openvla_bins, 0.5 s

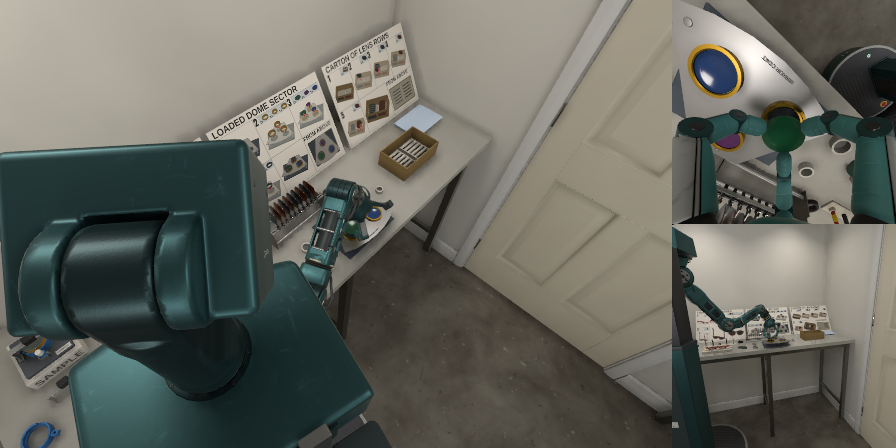R 48 12 1095, -2 57 82, -55 68 -49, 43, tips 0 -30 136, 26 15 136, -26 15 136. Base. Camera 965, 2 -57 -82

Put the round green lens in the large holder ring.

129 134 138 128 128 128 72 128 127 129 130 129 129 127 129 129 128 128 128
